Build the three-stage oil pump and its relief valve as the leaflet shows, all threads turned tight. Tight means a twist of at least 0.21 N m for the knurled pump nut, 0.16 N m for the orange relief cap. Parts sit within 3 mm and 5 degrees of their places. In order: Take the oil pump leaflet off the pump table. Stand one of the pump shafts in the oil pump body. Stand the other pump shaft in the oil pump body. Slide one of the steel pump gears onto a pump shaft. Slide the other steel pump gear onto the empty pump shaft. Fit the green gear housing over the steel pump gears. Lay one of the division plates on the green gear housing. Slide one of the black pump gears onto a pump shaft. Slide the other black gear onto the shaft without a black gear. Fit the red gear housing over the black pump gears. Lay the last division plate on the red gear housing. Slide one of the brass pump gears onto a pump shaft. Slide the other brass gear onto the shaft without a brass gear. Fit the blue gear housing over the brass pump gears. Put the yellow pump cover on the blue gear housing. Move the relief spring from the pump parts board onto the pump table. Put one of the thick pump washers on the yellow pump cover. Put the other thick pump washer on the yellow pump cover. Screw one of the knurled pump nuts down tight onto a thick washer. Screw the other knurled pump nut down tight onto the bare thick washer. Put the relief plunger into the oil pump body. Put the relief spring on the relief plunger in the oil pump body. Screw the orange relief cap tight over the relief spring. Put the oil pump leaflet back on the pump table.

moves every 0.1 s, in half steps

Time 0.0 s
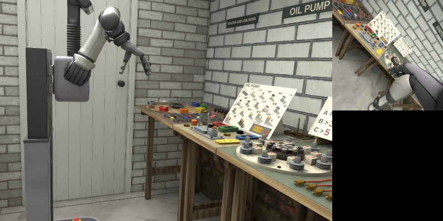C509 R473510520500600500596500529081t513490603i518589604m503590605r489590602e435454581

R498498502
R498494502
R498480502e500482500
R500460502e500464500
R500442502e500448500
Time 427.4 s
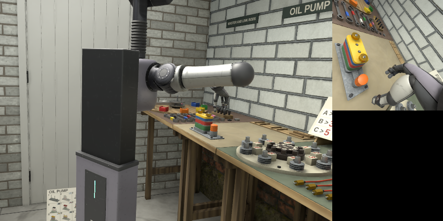C509 R570551592500600501570499572065t512501605i519580606m505577606r491532569e568506500

Rt501486498i498512498m498515499r498546542
Rr499554524
Ri500503499r500532505
Rm500502500r500517498
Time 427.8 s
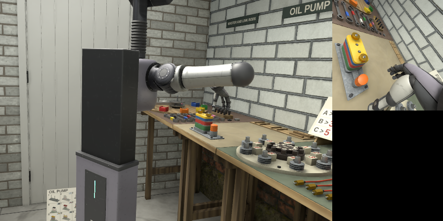C509 R570551592500600501570499572081t513490603i518589604m503589605r490584603e568506500

Rt500499500
hold
hold
B501501503
B504503509
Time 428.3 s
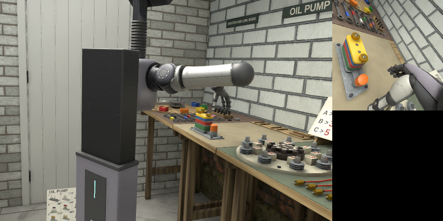C509 R570551592500600501569499572081t513489603i518589604m503590605r490590603e568506500

B507505516
B510508523
B513510530
B515513537
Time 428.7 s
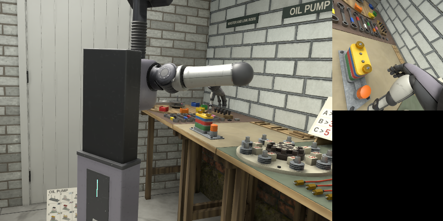C509 R567551604500600501565499576081t513489603i518589604m503590605r490590603e571506512

B518515544
B520517550
B522519555
B524521560
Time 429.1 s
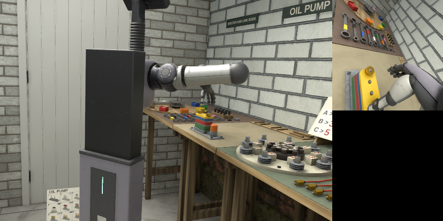C509 R556551628500600501553499585081t513489603i518589604m503590605r490590603e573506538

B527523565
B529524570
B530526574
B531527578
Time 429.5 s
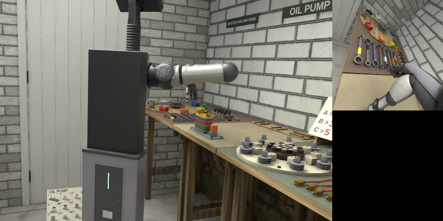C509 R536551661500600501535499594081t513489603i518589604m503590605r490590603e571506576

B532528581
B533529583
B533530585
B534531586
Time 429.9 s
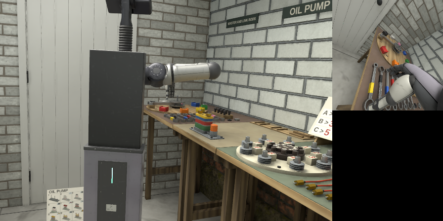C509 R504551693500600501512499599081t513489603i518589604m503590605r490590603e558506619

B534531587
B535531587
B534531587
B534531586
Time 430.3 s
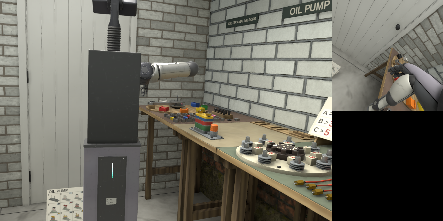C509 R462551717499600500486499599081t513489603i518589604m503590605r490590603e533506659

B533530584
B533529581
B531527579
B530526576
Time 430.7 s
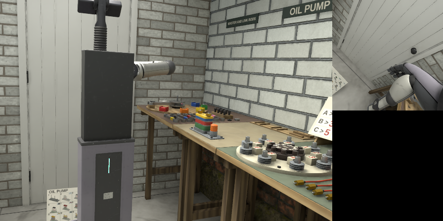C509 R418551730499600500463499593081t513489603i518589604m503590605r490590603e501506690

B529525572
B527524567
B525522562
B523519557
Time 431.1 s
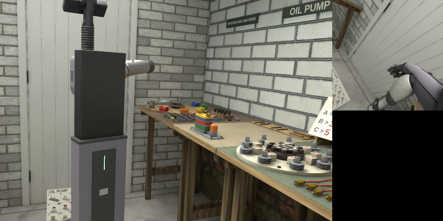C509 R380552732499600500445500583081t513489603i518589604m503590605r490590603e469506710

B521517552
B518515546
B516514539
B514511532
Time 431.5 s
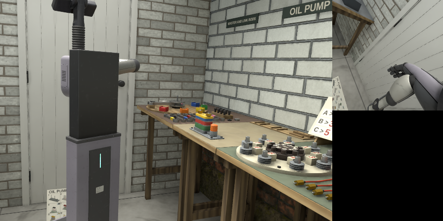C509 R354551729499600500434499575081t513489603i518589604m503590605r490590603e446506719

B511509526
B508506519
B505504512
hold
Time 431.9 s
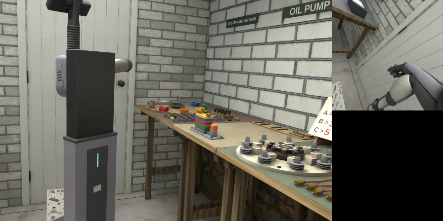C509 R343551726499600500429499571081t513489603i518589604m503590605r490590603e435506722

hold
hold
hold
hold
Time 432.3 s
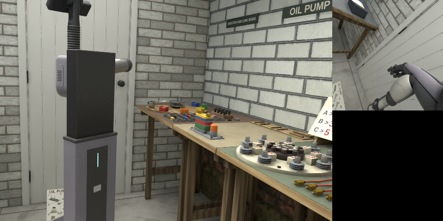C509 R343551726499600500429499571081t513489603i518589604m503590605r490590603e435506723

R498504498
R500510498e500512500
R500518498e500522500
R500528498e500532498
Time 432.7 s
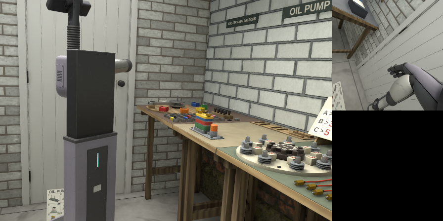C509 R343553726499600500429499571081t513489603i518589604m503590605r490590603e435507723

R498538498e500542500
R498548498e500550500
R498556498e500554500
R500566498e500560500
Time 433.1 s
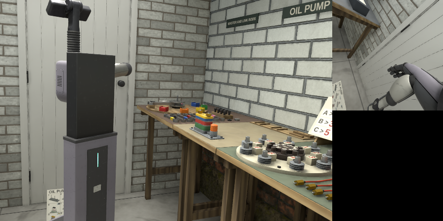C509 R343560726499600500429499571081t513489603i518589604m503590605r490590603e435514723

R500564498e500558500
R500556498e502554500
R498552498e500552500
R498554498e500556500
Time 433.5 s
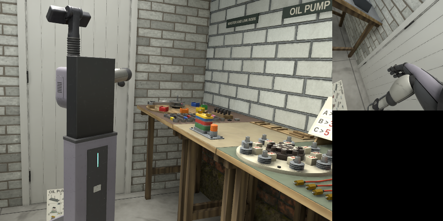C509 R343569726499600500429499571081t513489603i518589604m503590605r490590603e435522723

R500558498e500560500
R500554500e502556500
R500548500e502550500
R498542498e500546500
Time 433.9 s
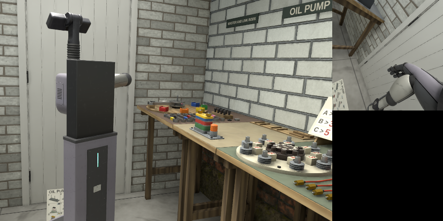C509 R343578726499600500429499571081t513489603i518589604m503590605r490590603e435531723

R498544498e500548500
R498546498e500550500
R500550498e502552500
R500544498e500548498
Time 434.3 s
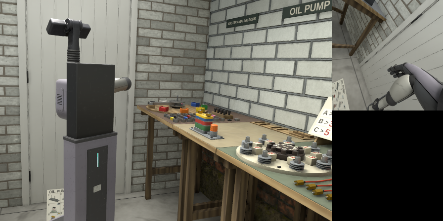C509 R343585726499600500429499571081t513489603i518589604m503590605r490590603e435538723

R500550498e502554500
R498548498e500552500
R500552498e500554500
R500548500e500550498
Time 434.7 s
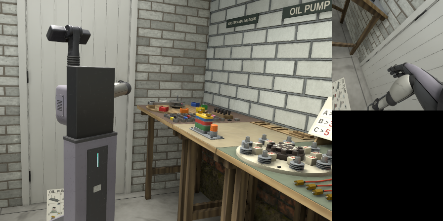C509 R343592726499600500429499571081t513489603i518589604m503590605r490590603e435546723

R500554498e502554500
R498550498e500552500
R498552498e500554500
R498556498e500558500
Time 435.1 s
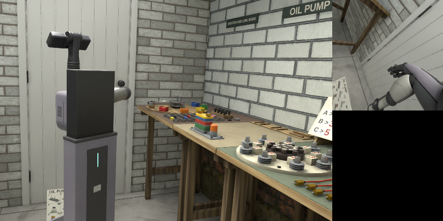C509 R343600726499600500429499571081t513489603i518589604m503590605r490590603e435554723

R500560498e502562500
R500558498e502560500
R500554500e502560500
R500554500e500556498
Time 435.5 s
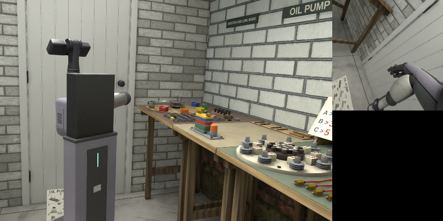C509 R343609726499600500429499571081t513489603i518589604m503590605r490590603e435563723

R500556500e502562500
R500556498e500560500
R498552498e500556500
R498556498e500556500
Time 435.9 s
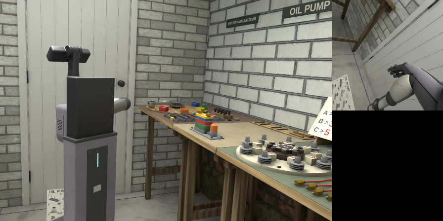C509 R343618726499600500429499571081t513489603i518589604m503590605r490590603e435572723

R498560498e500560500
R500562498e500564500
R500556498e502560500
R500556498e502558500
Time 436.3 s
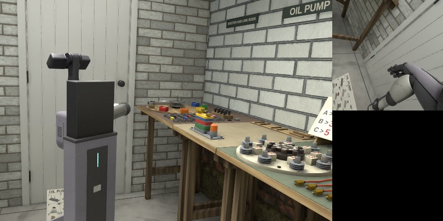C509 R343627726499600500429499571081t513489603i518589604m503590605r490590603e435581723

R500554498e500558500
R500550500e500554498
R500542500e500554498
R498532500e502546500
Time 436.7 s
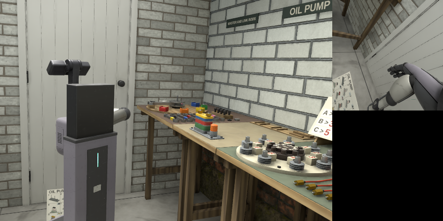C509 R343635726499600500429499571081t513489603i518589604m503590605r490590603e435589723

R498522498
hold
hold
R500502498
